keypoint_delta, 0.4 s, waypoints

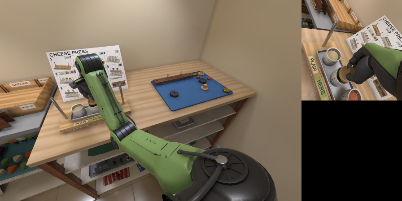R -300 360 437, 4 100 9, -84 -2 53, 14, tips 14 32 124, 24 59 125, 6 62 125, -10 43 56. Base. Head -38 41. Camera 1352, 0 66 75, 100 0 0

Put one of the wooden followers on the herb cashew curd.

R501512501486499505509499491t501512496i499493498m500494498r500500500 B500500500 E501500
